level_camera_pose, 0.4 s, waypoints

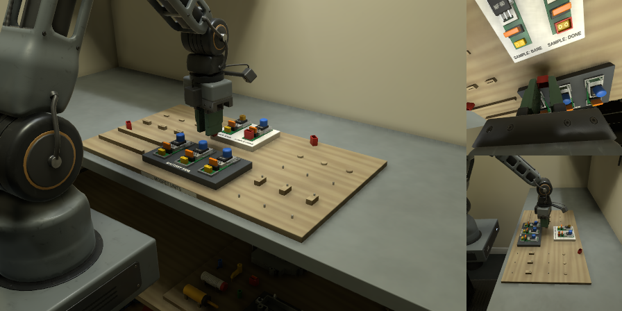R -56 359 898, 0 100 0, 67 0 -75, 18. Base. Camera 426, -1 43 90, 100 2 0
R486590474500600500567500425018 B500500500

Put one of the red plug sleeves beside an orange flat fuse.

R477584456501600501575500433012
